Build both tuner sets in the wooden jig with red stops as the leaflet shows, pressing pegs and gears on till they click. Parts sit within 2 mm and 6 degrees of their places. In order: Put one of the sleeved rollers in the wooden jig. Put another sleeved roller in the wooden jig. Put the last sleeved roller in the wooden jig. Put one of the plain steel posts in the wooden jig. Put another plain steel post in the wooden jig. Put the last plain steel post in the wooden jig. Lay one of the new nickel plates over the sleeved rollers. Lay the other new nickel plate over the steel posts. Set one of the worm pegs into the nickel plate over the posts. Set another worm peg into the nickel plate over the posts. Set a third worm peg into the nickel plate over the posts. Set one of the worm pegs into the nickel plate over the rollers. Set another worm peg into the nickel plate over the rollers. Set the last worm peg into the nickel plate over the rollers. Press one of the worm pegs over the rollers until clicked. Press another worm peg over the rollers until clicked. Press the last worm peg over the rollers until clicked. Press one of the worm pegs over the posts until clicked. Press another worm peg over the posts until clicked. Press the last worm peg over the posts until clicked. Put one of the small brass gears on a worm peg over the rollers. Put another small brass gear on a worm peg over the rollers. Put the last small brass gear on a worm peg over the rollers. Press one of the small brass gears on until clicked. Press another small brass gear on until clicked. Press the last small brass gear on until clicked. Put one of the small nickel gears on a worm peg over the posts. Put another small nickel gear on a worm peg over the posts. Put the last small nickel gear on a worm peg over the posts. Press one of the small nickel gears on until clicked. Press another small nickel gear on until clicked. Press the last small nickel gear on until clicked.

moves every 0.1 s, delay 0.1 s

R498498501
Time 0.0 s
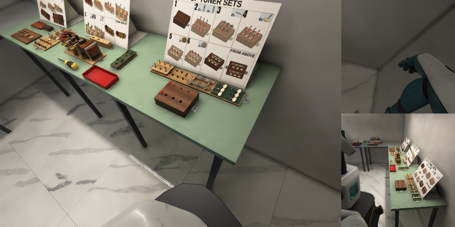C554 R630562226500600500583500556096t515488623i521606624m504606625r487607622l472604602e558487154 E555550

R498496500
R498492500e500496497
R498485500e500489498
R498479500500500499500e499481500
R498475500e498476502
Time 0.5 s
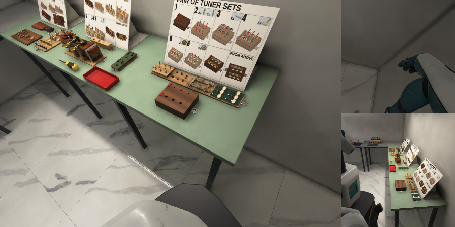C553 R631562227500600500583500556096t515488623i521606624m504606625r487607622l472604602e559486155 E555550

R498472501e496471505
R499469501e494468507
R499470501e495470507
R499473501e497474504
R499476501e500477501
